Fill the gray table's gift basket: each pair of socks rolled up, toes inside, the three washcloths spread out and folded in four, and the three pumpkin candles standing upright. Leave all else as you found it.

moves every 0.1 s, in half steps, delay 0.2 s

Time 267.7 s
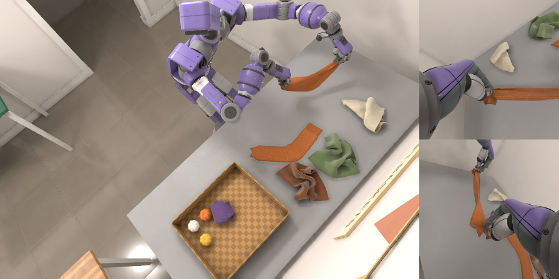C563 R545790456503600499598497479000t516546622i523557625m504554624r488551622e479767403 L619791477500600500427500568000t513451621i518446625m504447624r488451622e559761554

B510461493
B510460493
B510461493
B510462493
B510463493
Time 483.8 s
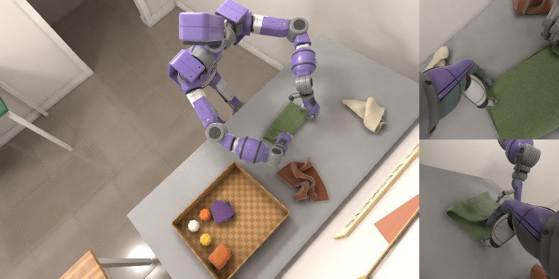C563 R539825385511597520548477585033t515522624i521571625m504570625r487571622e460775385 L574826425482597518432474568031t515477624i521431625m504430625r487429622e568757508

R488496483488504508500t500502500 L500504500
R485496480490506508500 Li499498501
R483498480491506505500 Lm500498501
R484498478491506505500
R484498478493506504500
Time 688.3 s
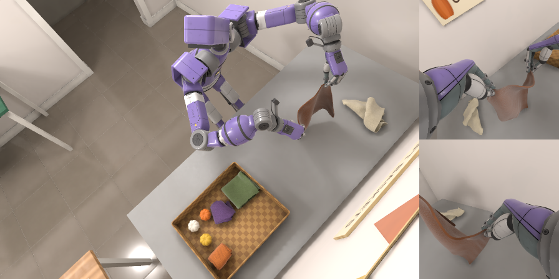C563 R553767377536584541577497437000t514541625i527550625m503550626r487547622e448760369 L583740412486599493455500589000t516457625i523446627m503450626r487453622e574726505

R501472497478472510500 L507512508502512493500
R501474497477474508500 L509512508502512493500
R501474497477474508500 L509514508503512495500
R501474496478472510500 L509514508503512495500
R501474497478472510500 L509512508502512493500
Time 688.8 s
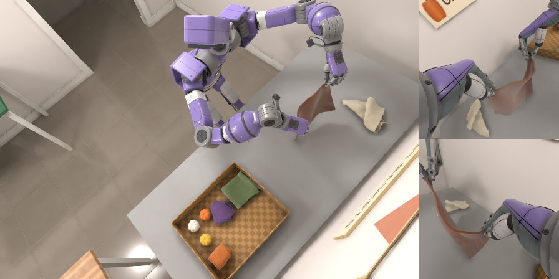C563 R552761376520593530591494458000t514541625i527550625m503550626r487547622e454753369 L585744415491599496464501593000t516457625i523446627m503450626r487453622e575728507

R499474498477474508500 L509512508502512493500
R499472498477474508500 L507514508502512493500
R499474498478474510500e519466506 L507512508503512495500
R499478498480476509500e519468506 L506512506503512495500
R499480498483480506500e515476506 L506510506503510495500
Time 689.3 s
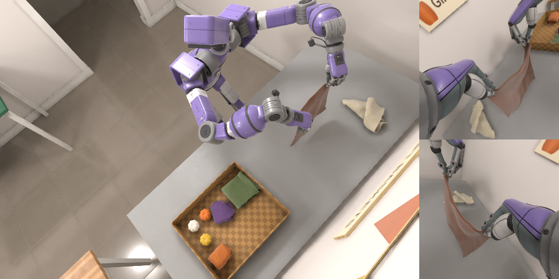C563 R552754374507599514598495483000t514541625i527550625m503550626r487547622e460745370 L587747417496600498475501597000t516457625i523446627m503450626r487453622e576730508

R499488498487484504500e512484504 L504508505
R500490500492490503500 L503504503501504497500
hold
R500496500498498501500
R499500498
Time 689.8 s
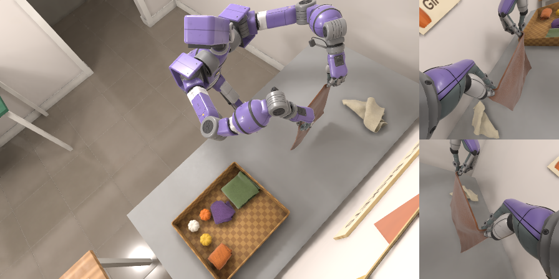C563 R552750374500600501600500500000t514541625i527550626m503550626r487547622e464740371 L589750418500600500482500598000t516457625i523446627m503451626r487453622e576732509

hold
hold
hold
hold
hold
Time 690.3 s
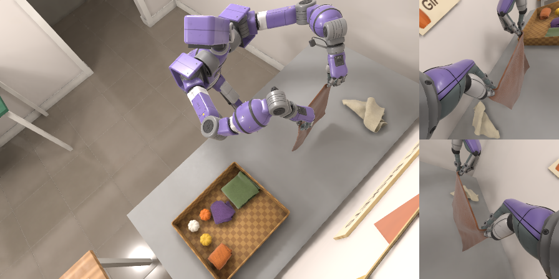C563 R552750374500600500600500501000t514541625i527550626m503550626r487547622e464739371 L589750418500600500482500598000t516457625i523446627m503451626r487453622e576732509

hold
hold
hold
hold
hold
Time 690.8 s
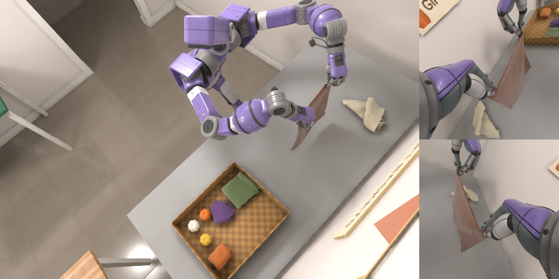C563 R552750374500600500600500501000t514541625i527550626m503550626r487547622e464740371 L589750418500600500482500598000t516457625i523446627m503451626r487453622e576732509

hold
hold
hold
hold
hold
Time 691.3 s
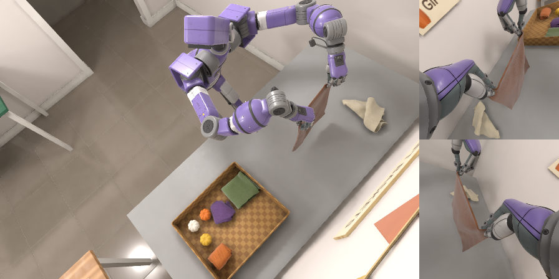C563 R552750374500600500600500501000t514541625i527550626m503550626r487547622e464740371 L589750418500600500482500598000t516457625i523446627m503451626r487453622e576732509

hold
hold
hold
hold
hold
